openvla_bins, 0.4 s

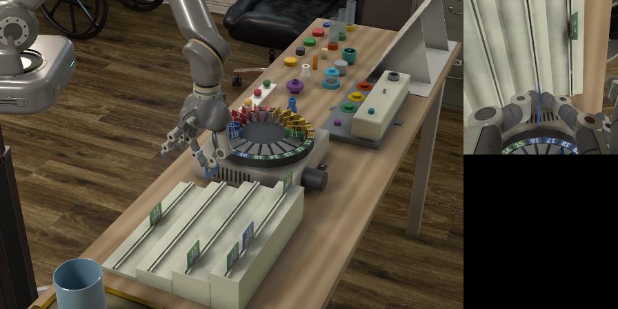R -60 11 1730, -2 83 56, -82 -34 47, 0, tips 0 -13 175, 30 100 174, 0 8 178, -30 97 175. Base. Camera 1104, 0 -84 -54

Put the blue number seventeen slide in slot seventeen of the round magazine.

158 85 179 130 141 141 0 128 128 128 128 128 128 128 128 128 128 126 128 128 128 128
